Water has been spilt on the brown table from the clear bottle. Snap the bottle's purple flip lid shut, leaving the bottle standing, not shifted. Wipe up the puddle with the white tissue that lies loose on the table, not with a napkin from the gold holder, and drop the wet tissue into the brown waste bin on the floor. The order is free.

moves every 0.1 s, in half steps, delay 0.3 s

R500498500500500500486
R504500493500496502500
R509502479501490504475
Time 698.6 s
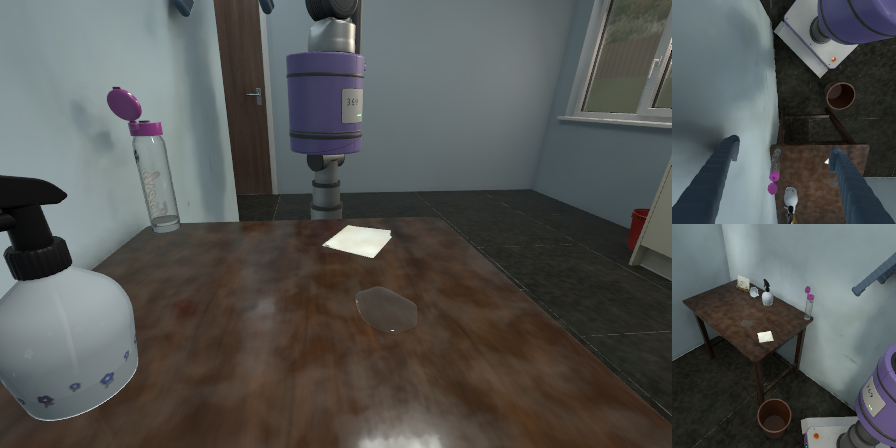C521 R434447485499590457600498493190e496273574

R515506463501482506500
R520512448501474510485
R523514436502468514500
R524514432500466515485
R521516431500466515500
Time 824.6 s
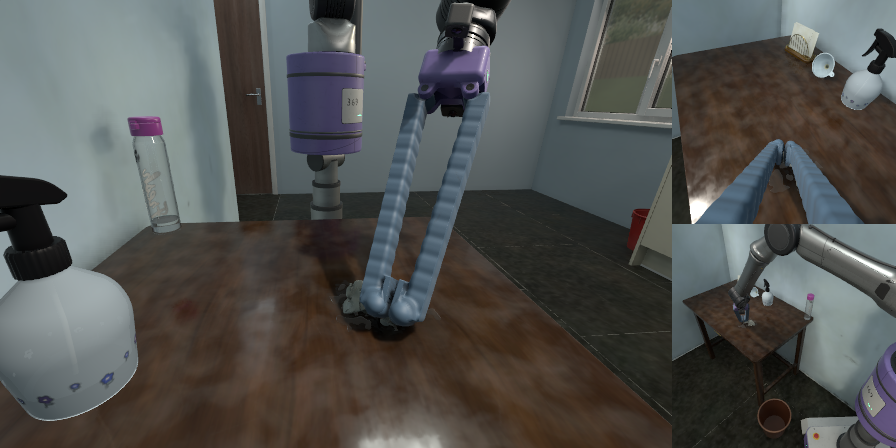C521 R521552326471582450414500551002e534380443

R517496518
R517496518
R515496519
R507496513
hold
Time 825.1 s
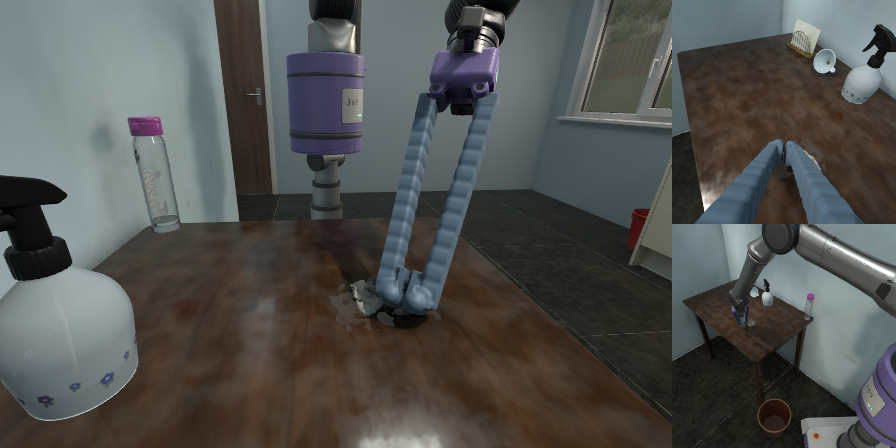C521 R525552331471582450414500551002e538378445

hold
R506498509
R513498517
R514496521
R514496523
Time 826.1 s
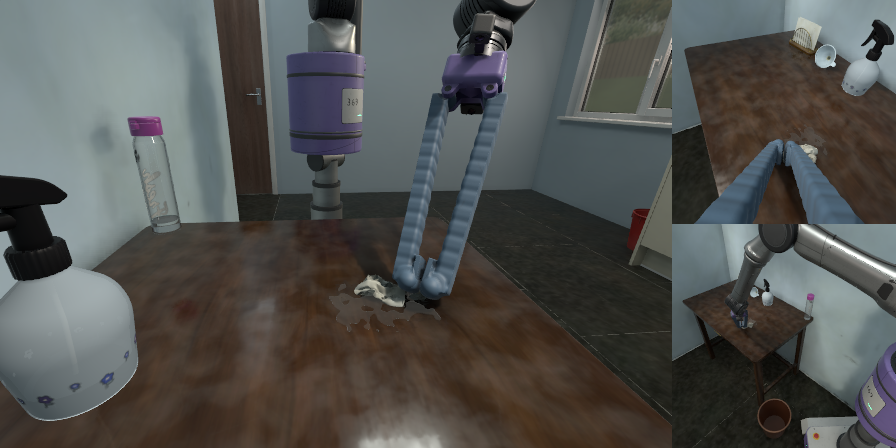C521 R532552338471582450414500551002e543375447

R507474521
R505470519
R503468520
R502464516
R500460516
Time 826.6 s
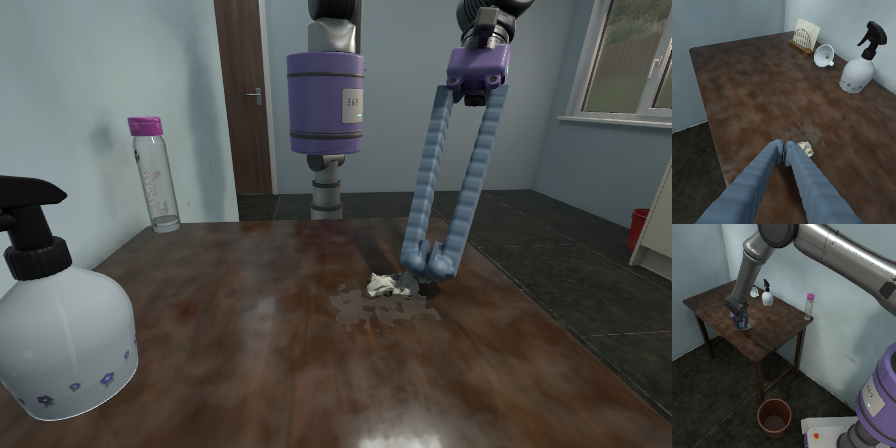C521 R535548344471582450414500551002e546369450

R500448515
R498434517
R496422517
R495418520
R498430515
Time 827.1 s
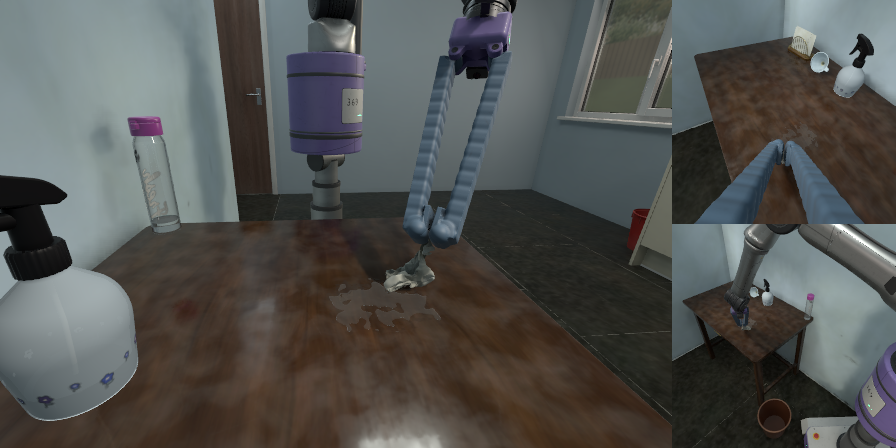C521 R535537348471582450414500551002e546360454

R499450511
R498474507
hold
hold
hold
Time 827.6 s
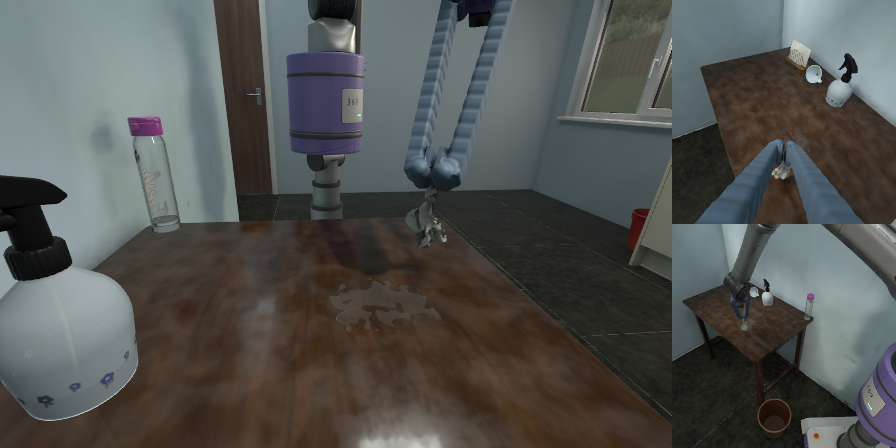C521 R535520351471582450414500551002e544344462

hold
hold
hold
hold
hold
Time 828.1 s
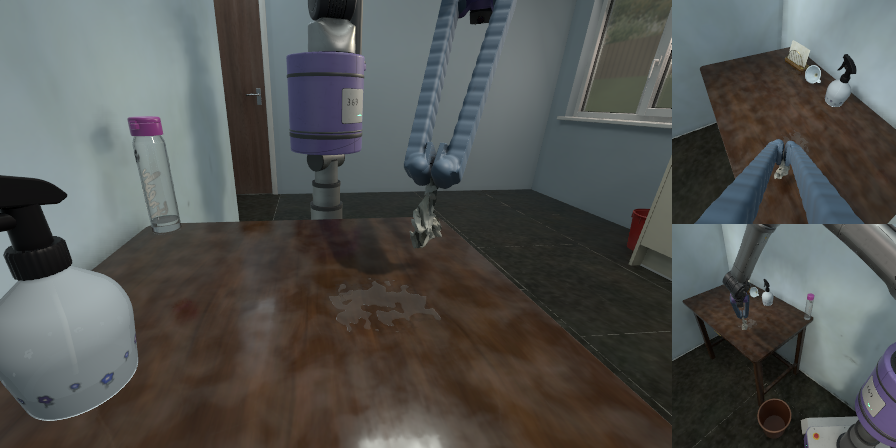C521 R535520352471582451414500551002e544344462

hold
hold
hold
hold
hold
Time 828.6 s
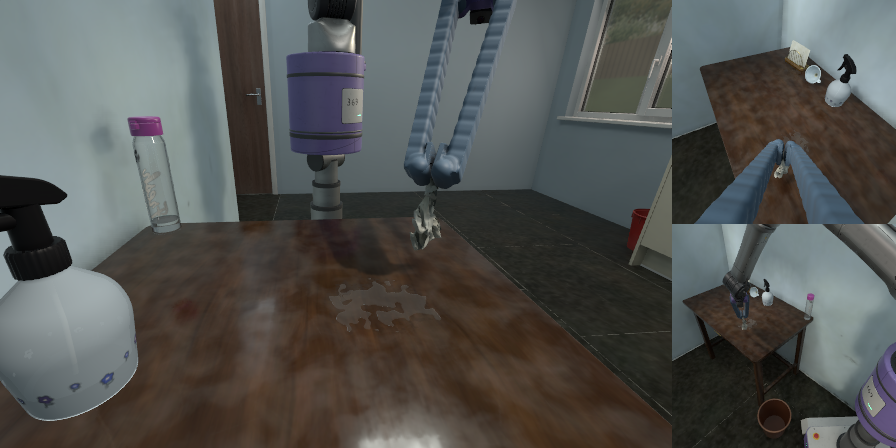C521 R535520352471582451414500551002e544344462

hold
hold
hold
hold
hold
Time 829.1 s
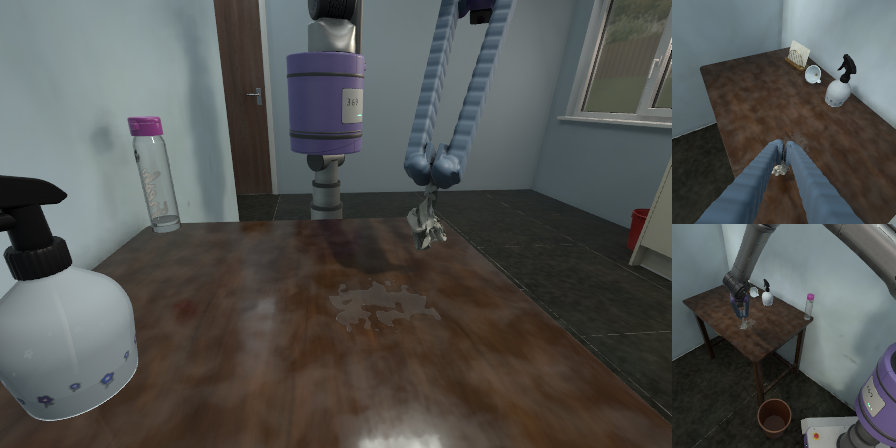C521 R535520352471582451414500551002e544344462

hold
hold
hold
hold
hold
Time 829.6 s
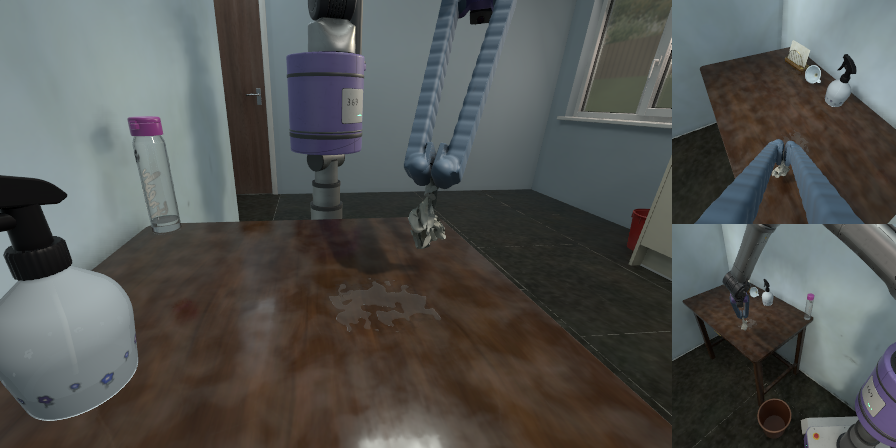C521 R535520352471582451414500551002e544344462

hold
hold
hold
hold
hold
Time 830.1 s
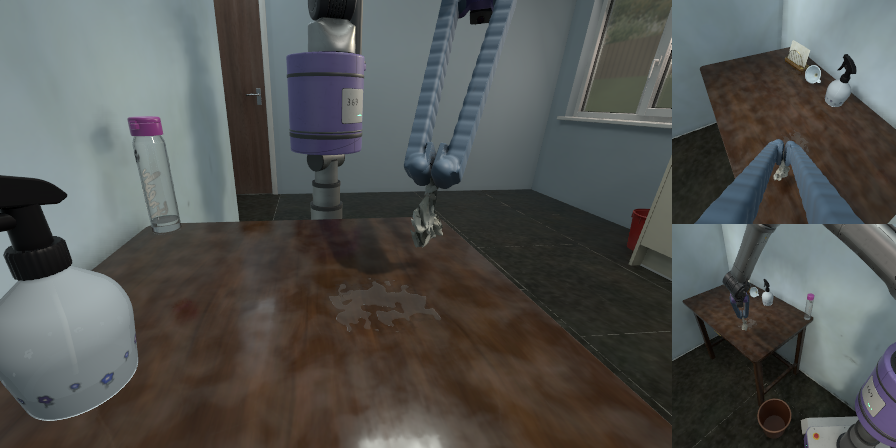C521 R535520352471582451414500551002e544344462

hold
hold
hold
hold
hold
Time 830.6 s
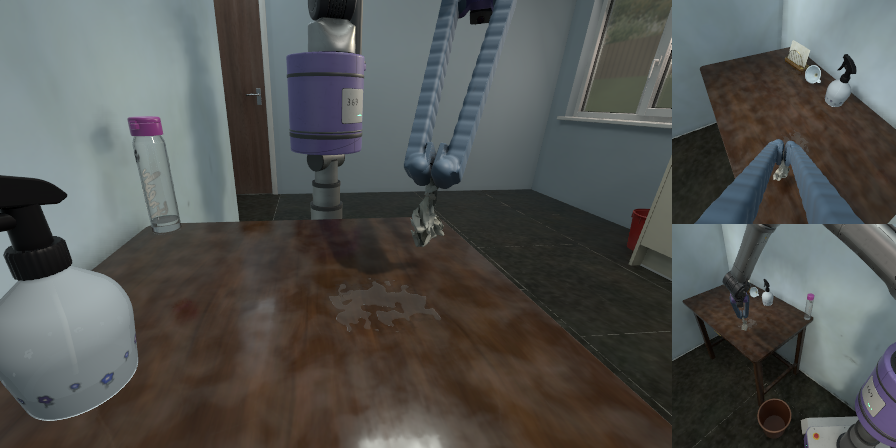C521 R535520352471582451414500551002e544344462

hold
hold
hold
hold
hold
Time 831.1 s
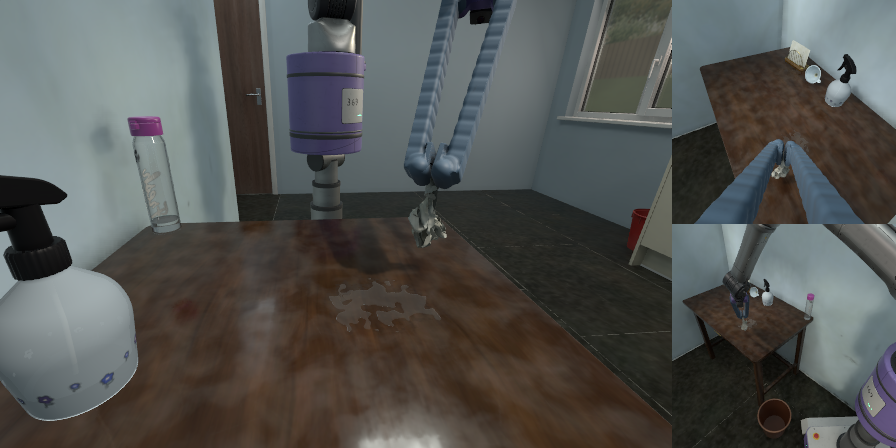C521 R535520352471582451414500551002e544344462

hold
hold
hold
hold
hold
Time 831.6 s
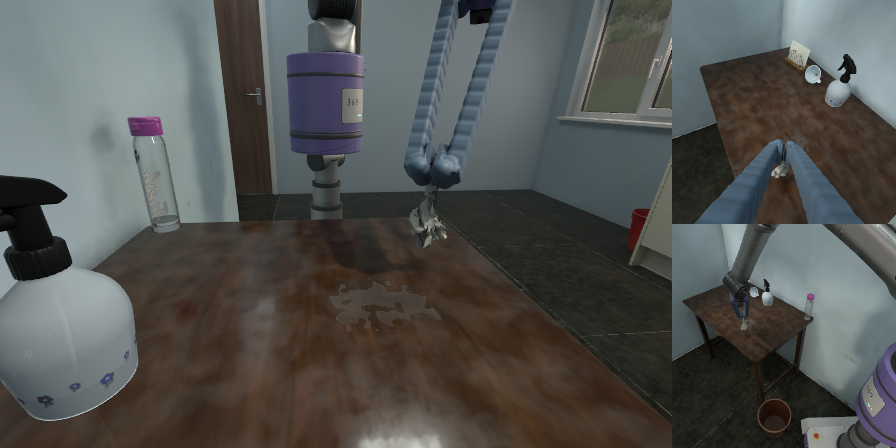C521 R535520352471582451414500551002e544344462

hold
hold
hold
hold
hold
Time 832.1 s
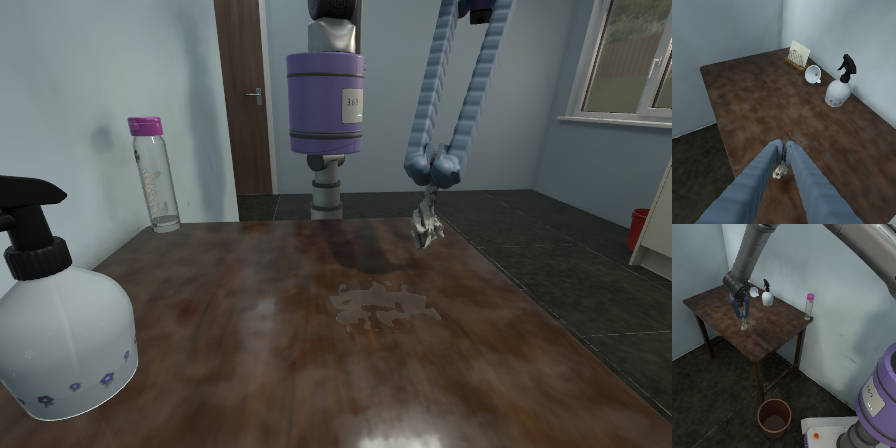C521 R535520352471582451414500551002e544344462

hold
hold
hold
hold
hold
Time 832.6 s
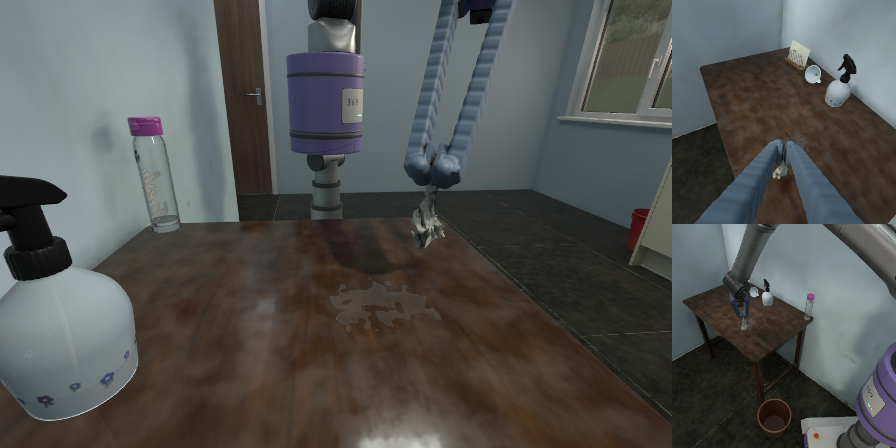C521 R535520352471582451414500551002e544344462

hold
hold
hold
hold
hold
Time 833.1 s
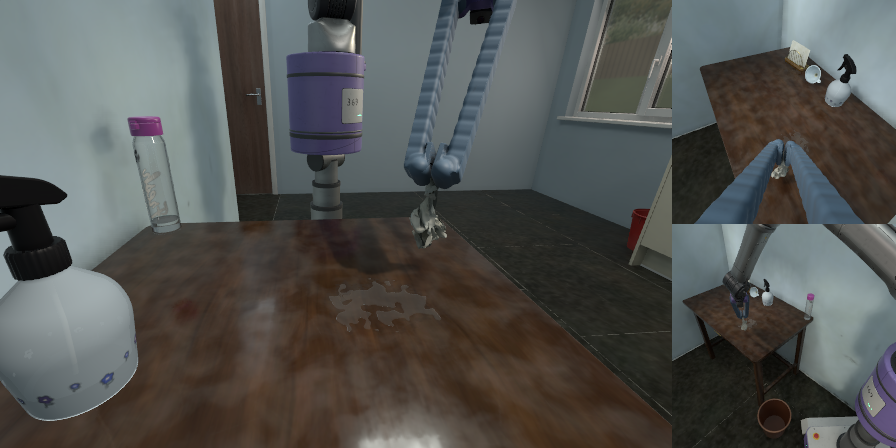C521 R535520352471582451414500551002e544344462

hold
hold
hold
hold
hold
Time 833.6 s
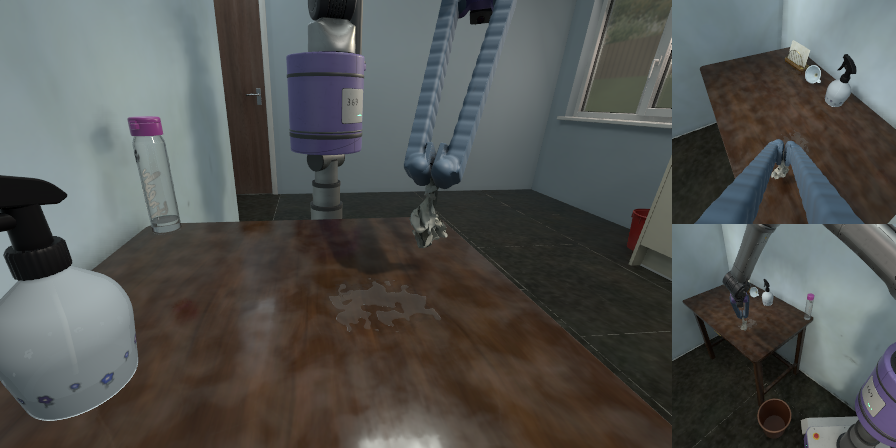C521 R535520352471582451414500551002e544344462

hold
hold
hold
hold
hold
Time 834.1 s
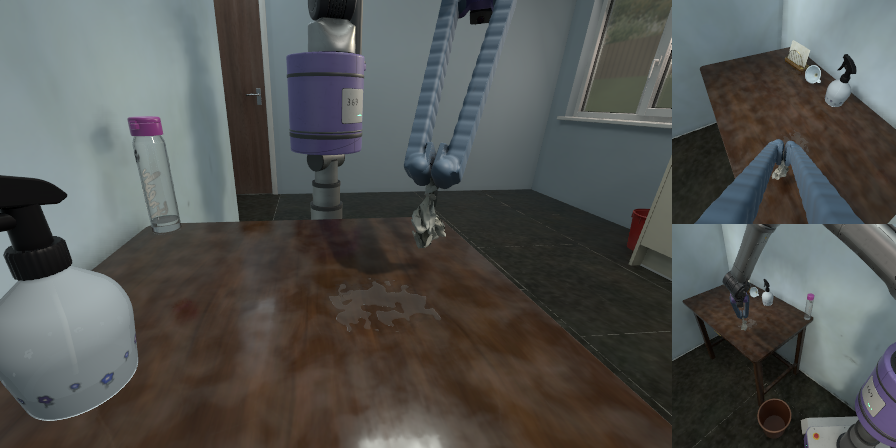C521 R535520352471582451414500551002e544344462

hold
hold
hold
hold
hold
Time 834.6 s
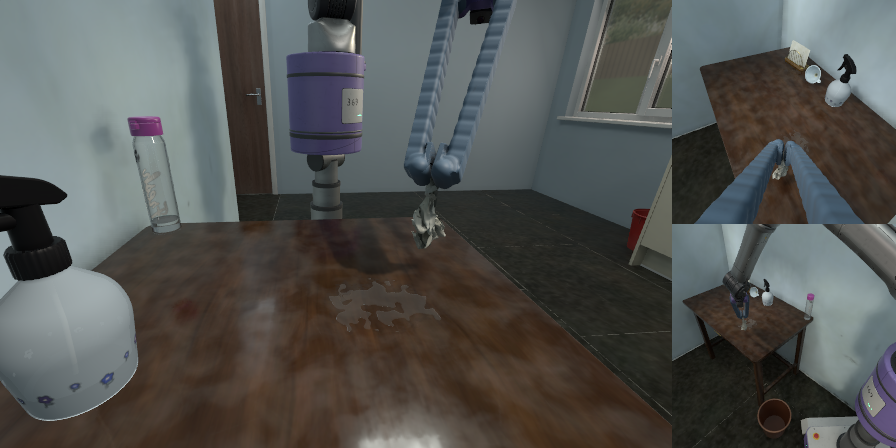C521 R535520352471582451414500551002e544344462

hold
hold
hold
hold
hold
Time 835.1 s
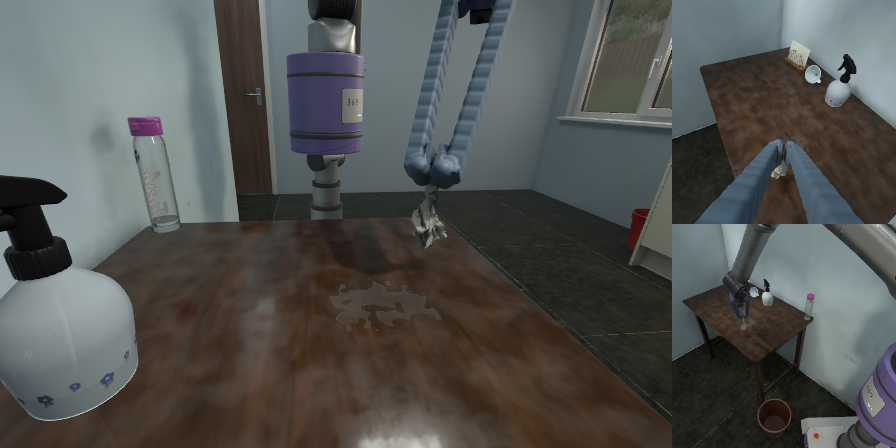C521 R535520352471582451414500551002e544344462

hold
R500500498
R501514487
R501532473
R502548460
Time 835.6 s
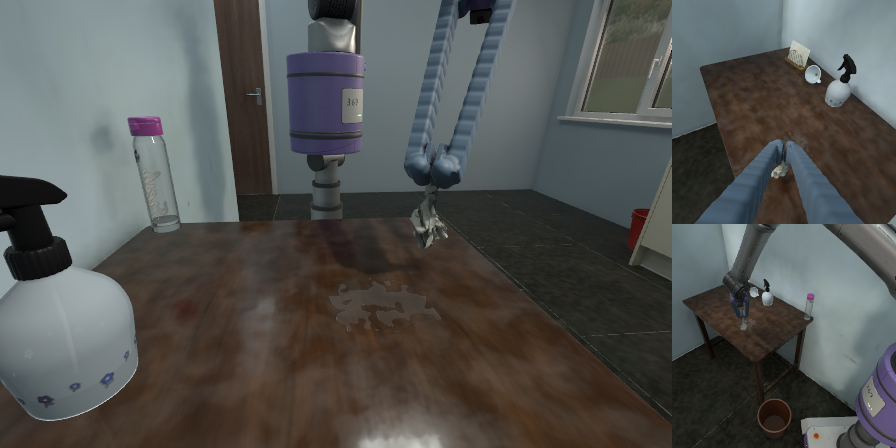C521 R535520351471582451414500551002e544344462

R503558454
R500558452
R498554453
R493548456
R490542459
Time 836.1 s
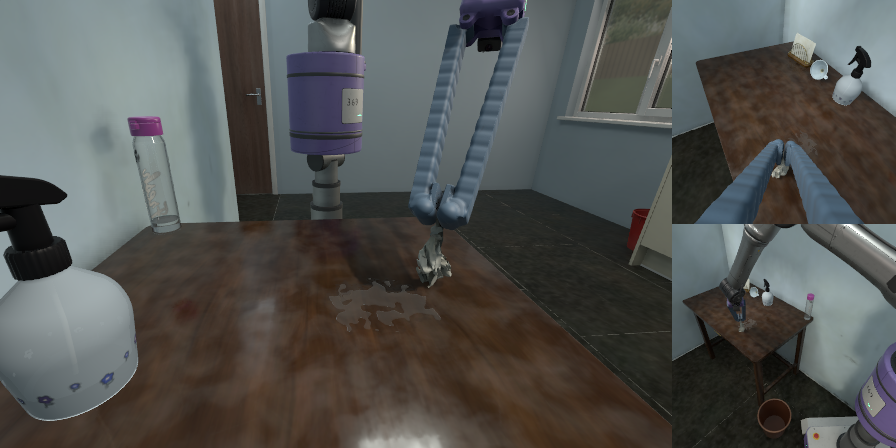C521 R536533342470582452414499551002e545356455

R487542458
R487540458
R483536459
R480528462
R475514465
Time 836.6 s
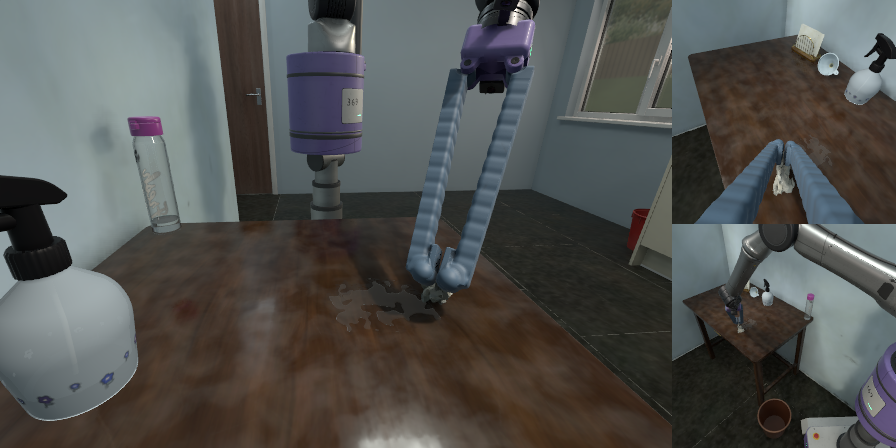C521 R533547330470582452414499551002e543374448

R469500469
R463494474
R456496482
R456498489
R455496495
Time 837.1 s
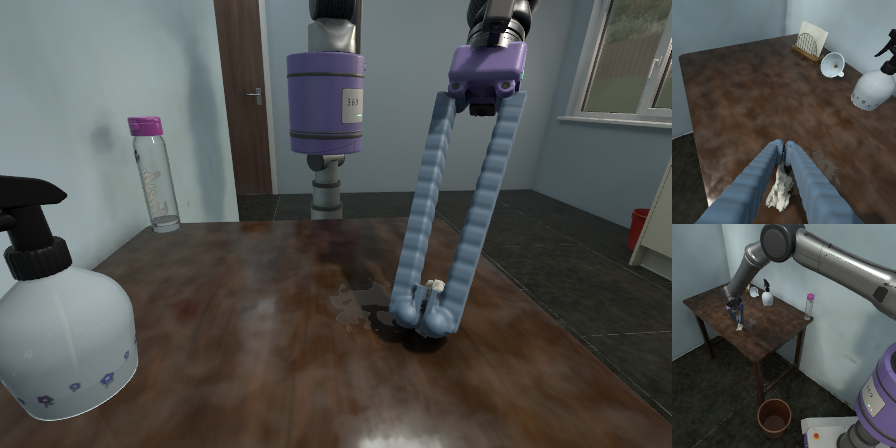C521 R526552321471582451414500551002e539385443

R455496501498500500500
R457496509
R457496517
R460496523
R466496527
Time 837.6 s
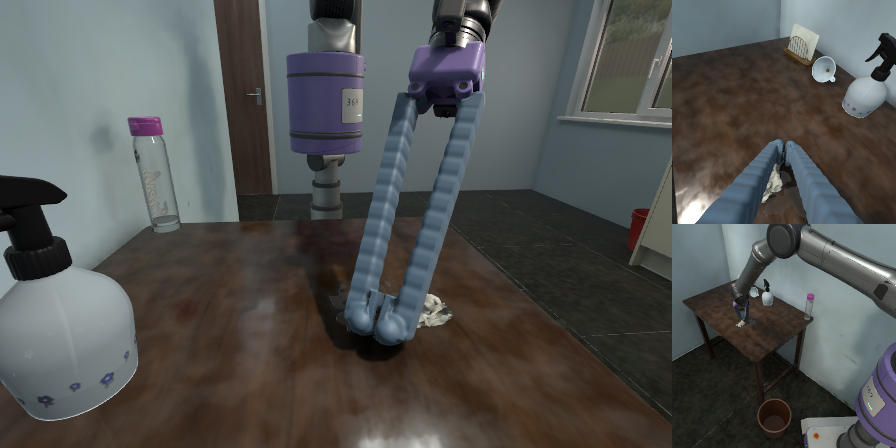C521 R514552319471582450414500551002e531384441

R467496533
R473496540
R480496542
R489496544
R495498547
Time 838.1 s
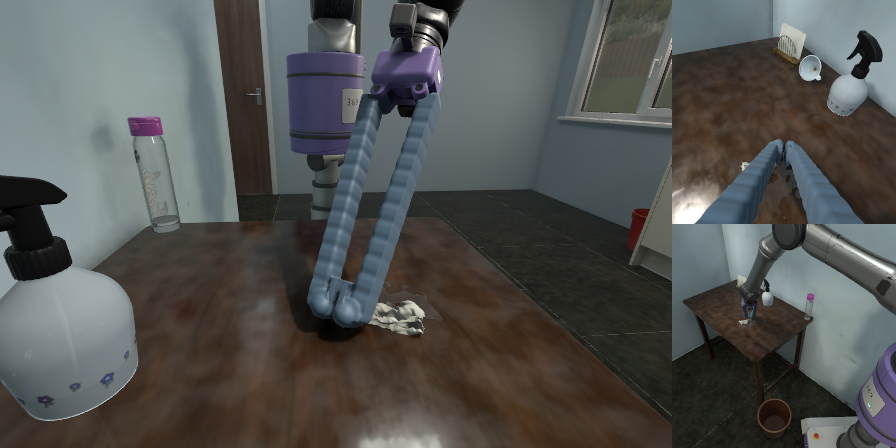C521 R505552326471582450414500551002e525379441

R503496545
R511496543
R519498541
R526498537
R533498531
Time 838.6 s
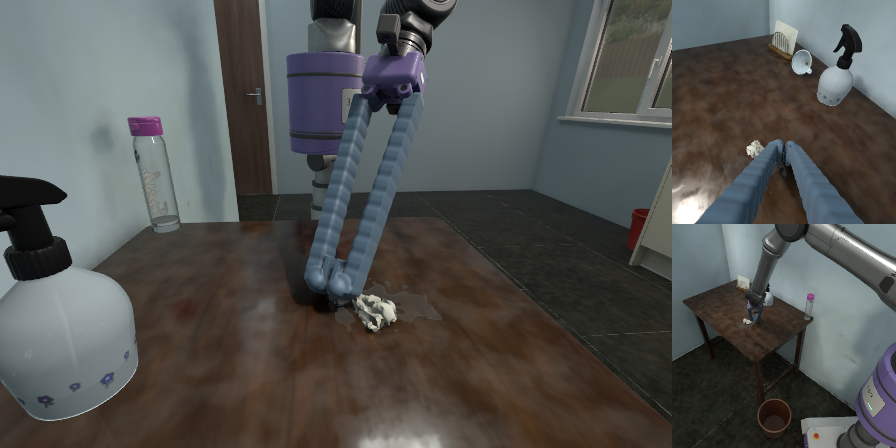C521 R504552338471581450414501551002e524372443

R537498524
R539498517
R541496508502500500500
R544496501
R544496495
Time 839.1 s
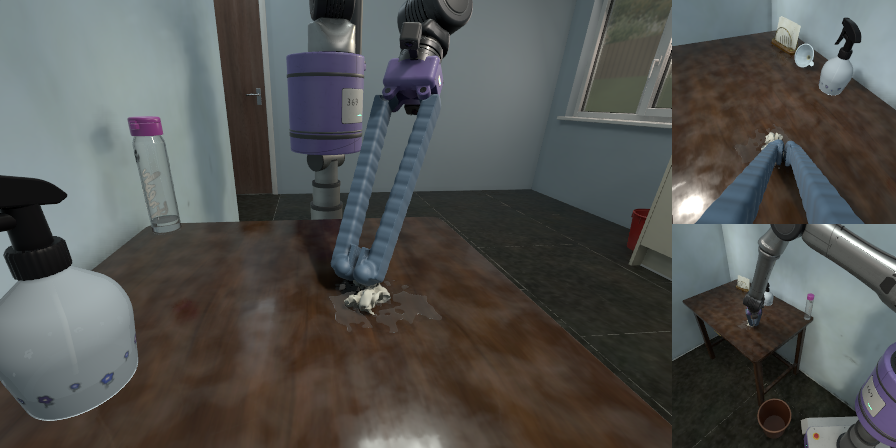C521 R513552346471582450414500551002e531369446

R542498487
R539496482
R535498477
R532496471
R526496464
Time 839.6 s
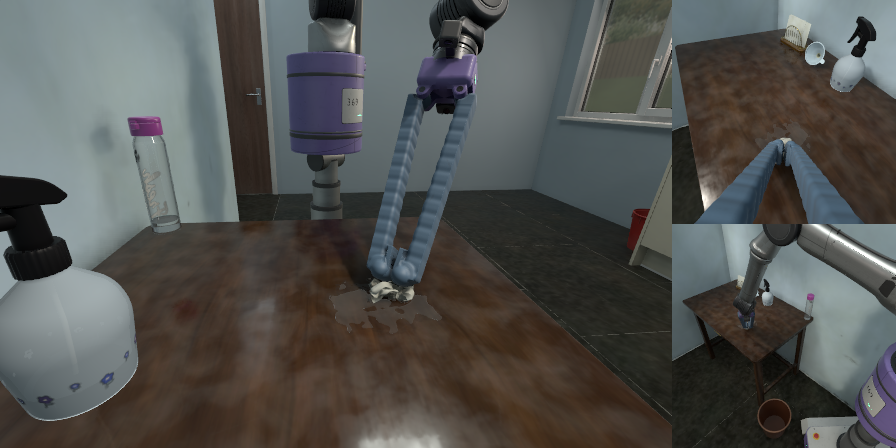C521 R526552344470582451414500551002e541371448

R521496462
R512496460
R506496457
R497496455
R492496459
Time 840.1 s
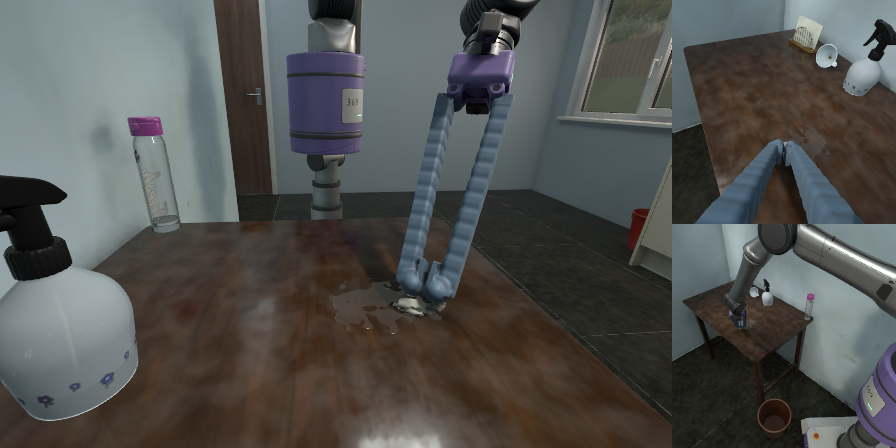C521 R532552335470582451414499551002e544376447

R494496475
R498496490
R500494498
hold
hold
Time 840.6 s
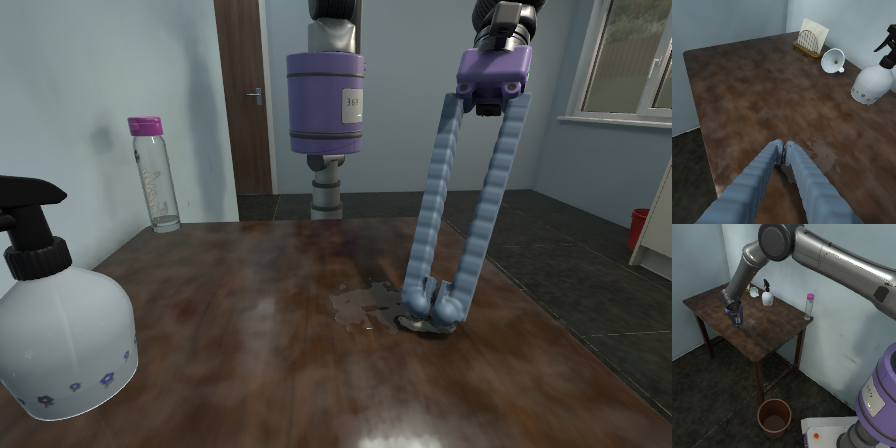C521 R532552326471582451414500551002e542383445

R491494490
R479496474
R470498471
R463498474
R458496482
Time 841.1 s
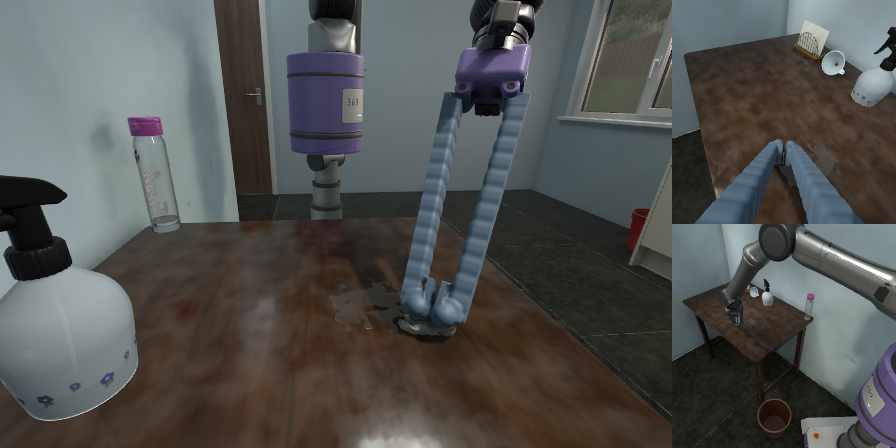C521 R530552324471582451414500551002e541383444

R456496489
R455496495
R455496501
R457498511
R457496517
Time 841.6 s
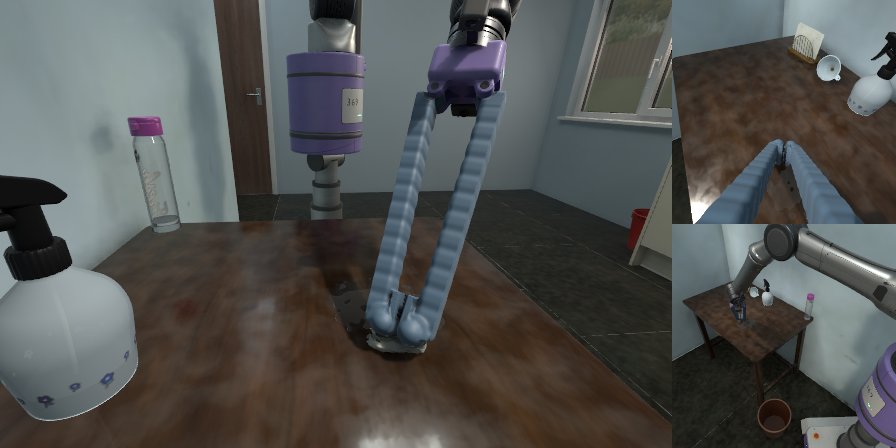C521 R520552318471582451414500551002e534385442

R458496523
R464496528
R470496535
R474496537
R481496540
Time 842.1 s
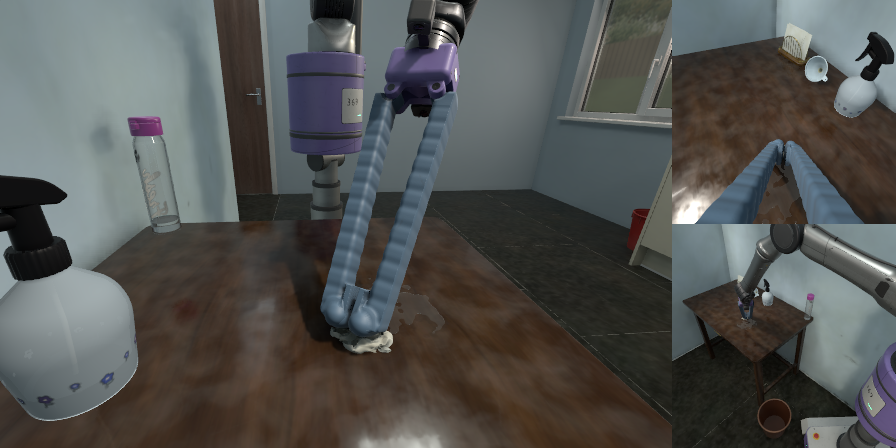C521 R509552322471582450414500551002e527381441

R489496544
R495498547
R506498546
R515496544
R521498540
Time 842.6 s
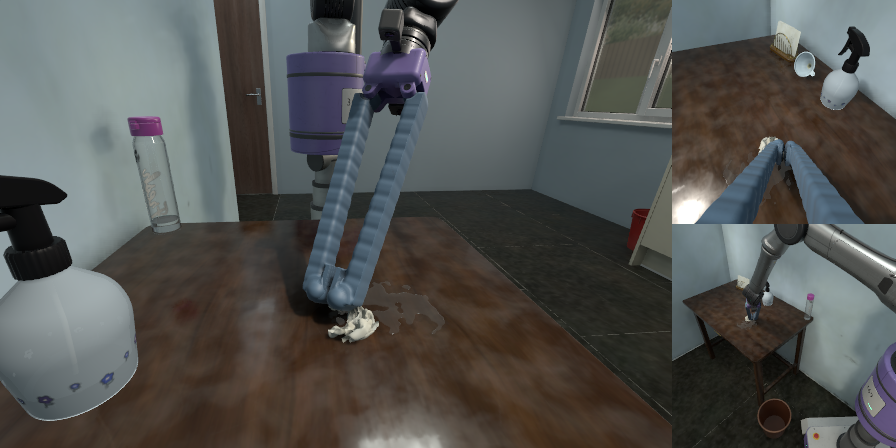C521 R504552333471582450414501550002e524374443

R525498533
R534498527
R540496519
R542496512
R542498504
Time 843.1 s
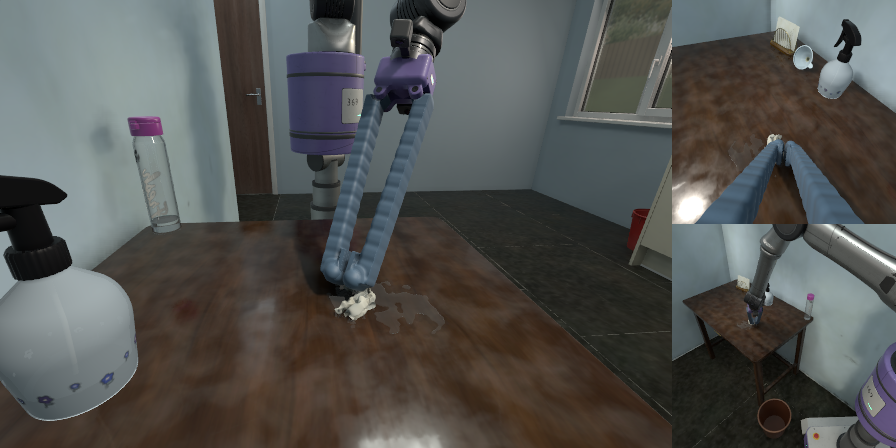C521 R509552343471582450414500551002e528370445

R543498497
R543496489
R539496484
R535496475
R531498469
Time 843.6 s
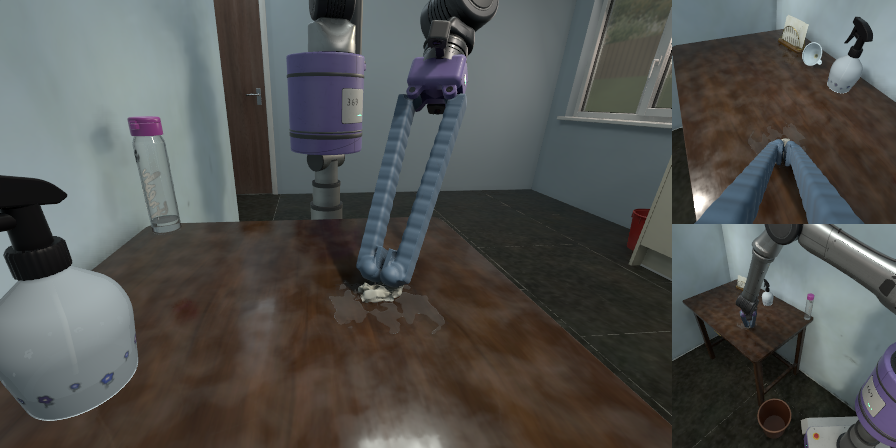C521 R521552344471582451414500551002e537370447

R526498464
R517496461
R506496459
R499496457
R491494457
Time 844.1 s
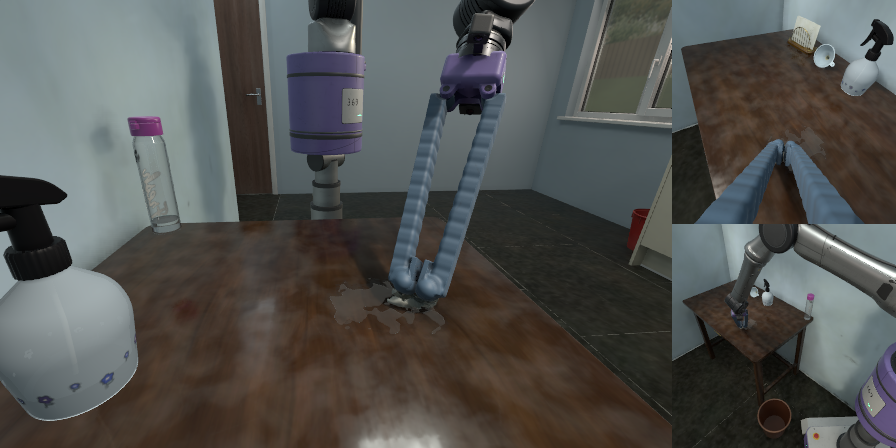C521 R531552335470582451414499551002e543377446

R483496459
R474496463
R467496469
R461496475
R459496484
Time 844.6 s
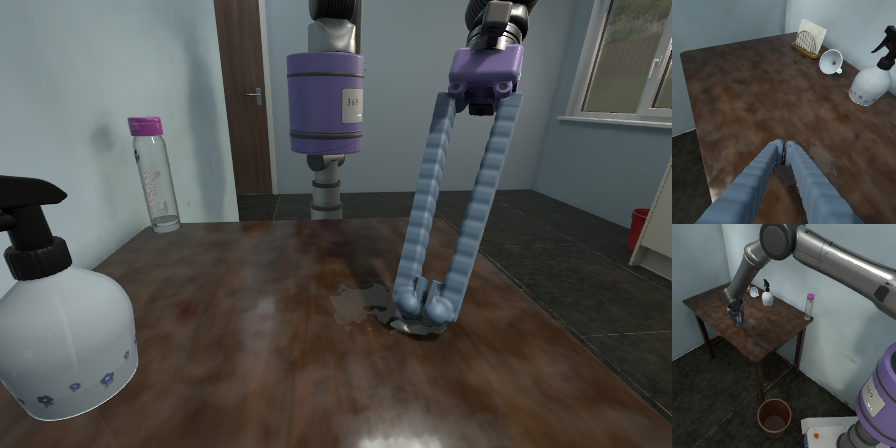C521 R528552325471582452414499551002e540382444

R457496492
R455496501
R455496509
R456496515
R462496522
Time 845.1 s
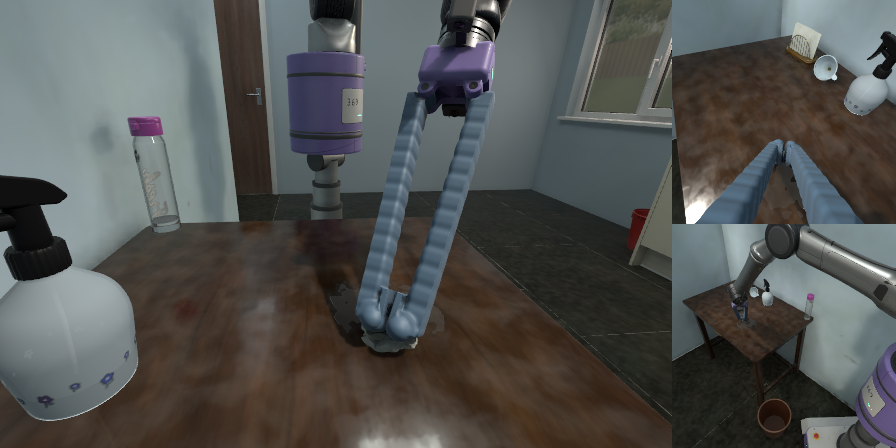C521 R517552320471582451414500551002e533384442

R466496529
R470496535
R475498539
R485496529
R493496514
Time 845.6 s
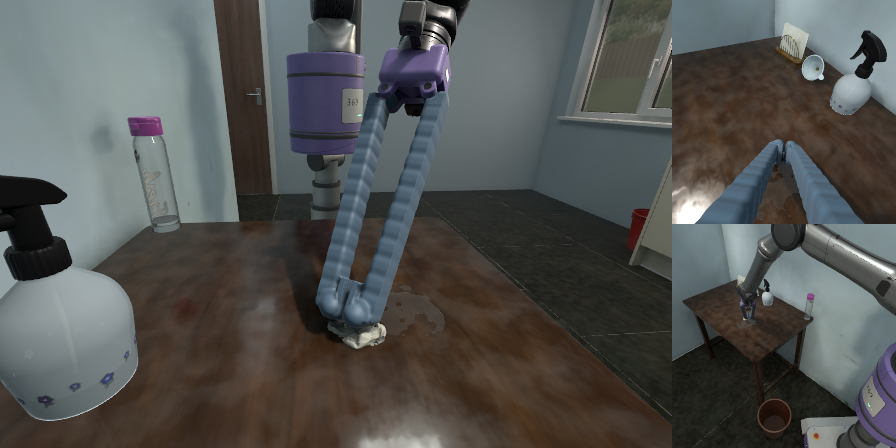C521 R507552326471582450414500551002e526379442

R499498504502502501500
hold
hold
hold
R497498519
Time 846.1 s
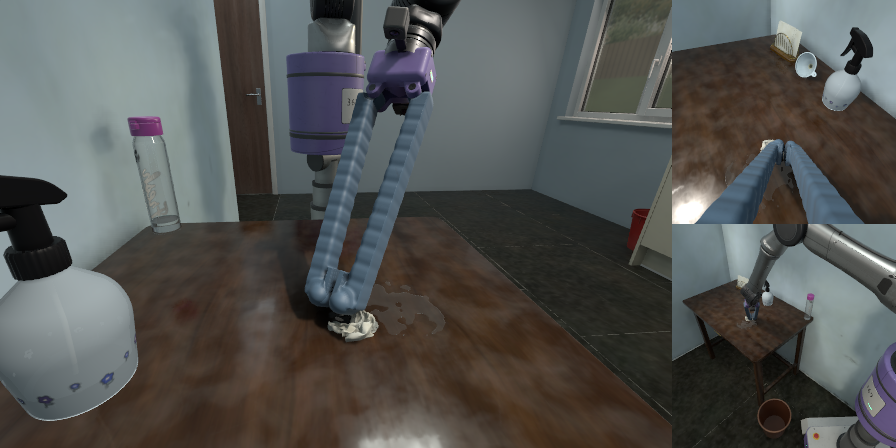C521 R505552330471582451414500551002e525375442

R495496538
R499492546
R504486547
R506478546500500500500
R505468544
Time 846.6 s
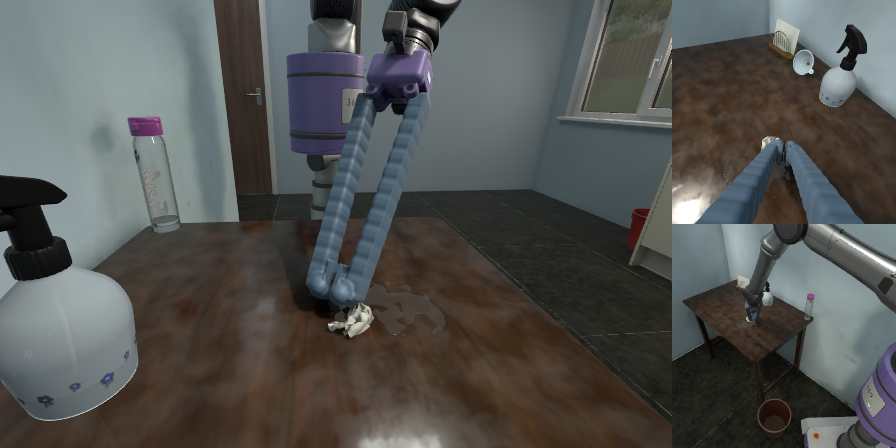C521 R505552337471582451414500551002e525372444

R505462542
R507460542
R504452538
R498440533
R494428533
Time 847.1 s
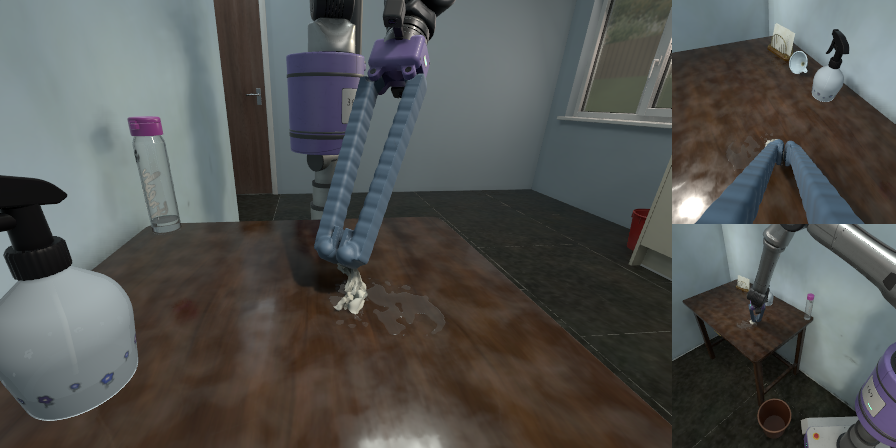C521 R506545347471581450414500551002e527363447

R491418531
R491414531
R491418529
R493434522
R496452516
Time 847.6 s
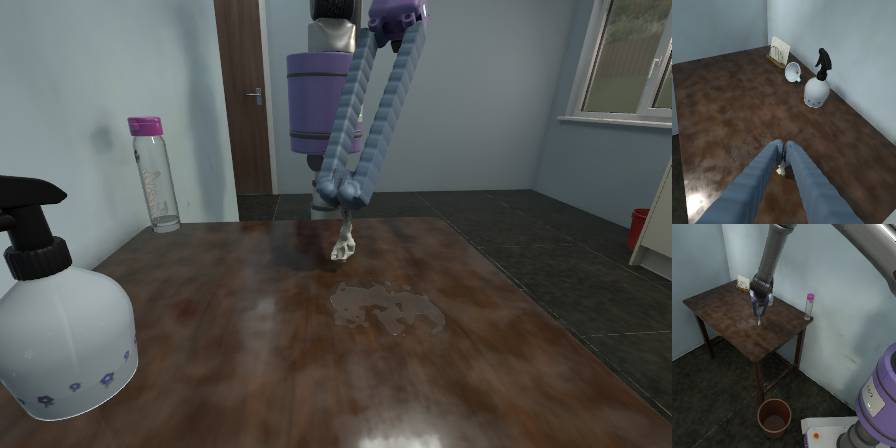C521 R506526356471581450414501551002e527345456

R496476509
R499490504
hold
hold
hold
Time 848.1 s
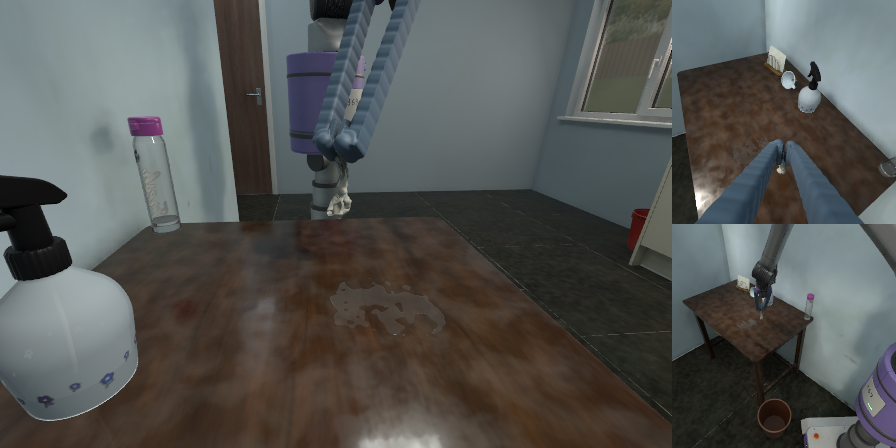C521 R505513360471582450414500551002e525332464

hold
hold
hold
hold
R498496500
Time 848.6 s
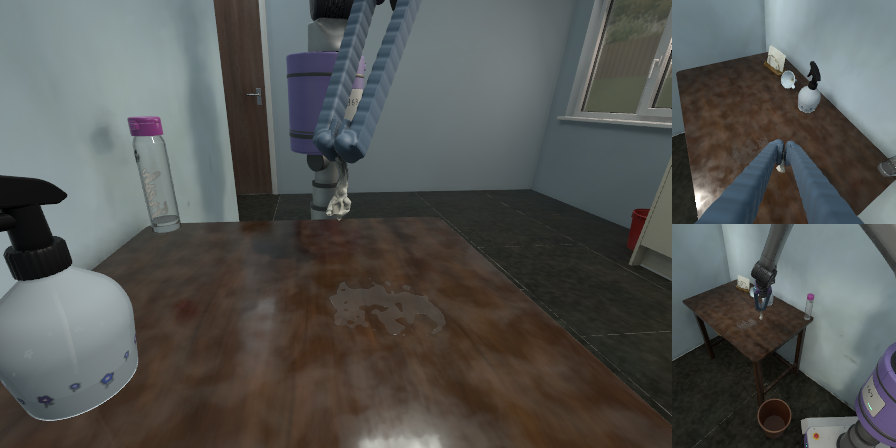C521 R505513360471582451414500551002e525332464

hold
hold
hold
hold
hold
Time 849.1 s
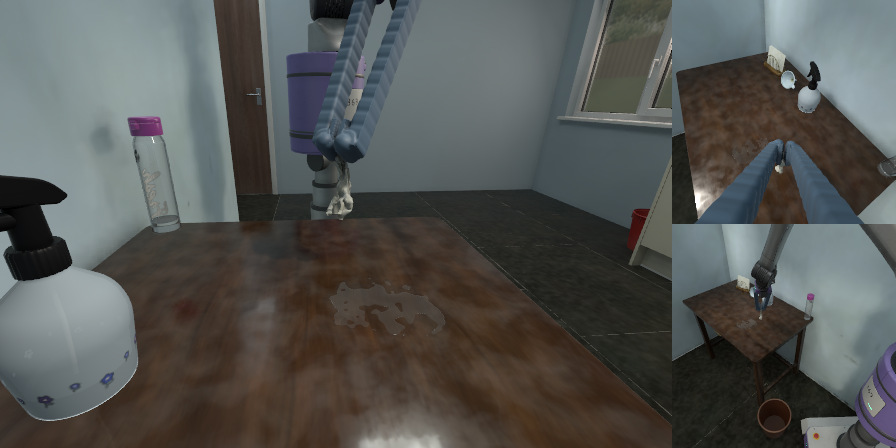C521 R505513360471582451414500551002e525332464

hold
hold
hold
hold
hold
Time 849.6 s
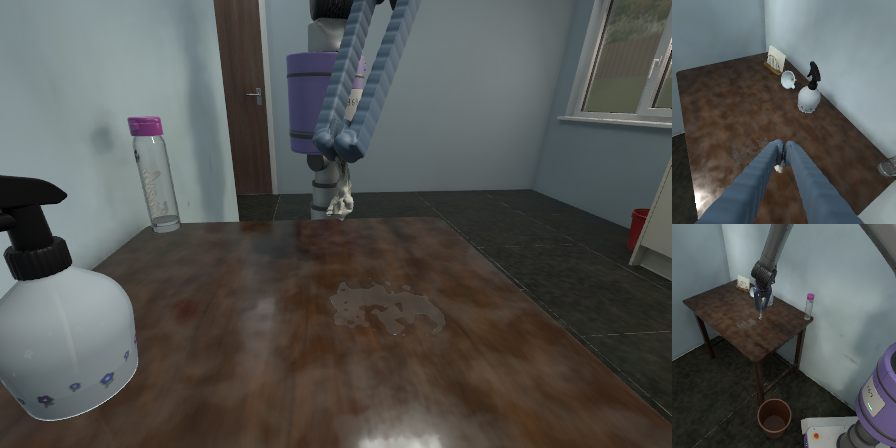C521 R505513360471582451414500551002e525332464

hold
hold
hold
hold
hold
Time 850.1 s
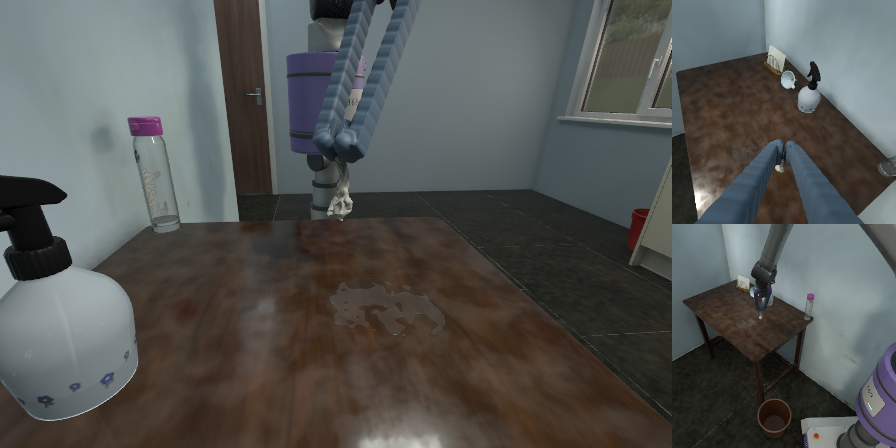C521 R505513360471582451414500551002e525332464

hold
hold
hold
hold
hold
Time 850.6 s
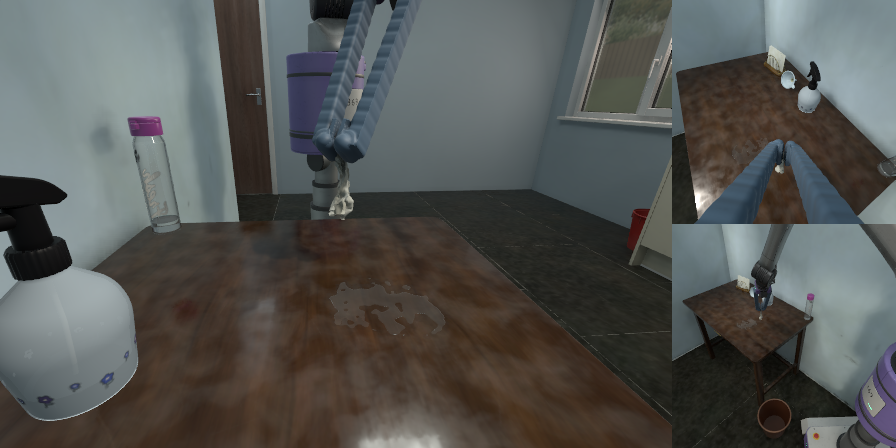C521 R505513360471582451414500551002e525332464

hold
hold
hold
hold
hold
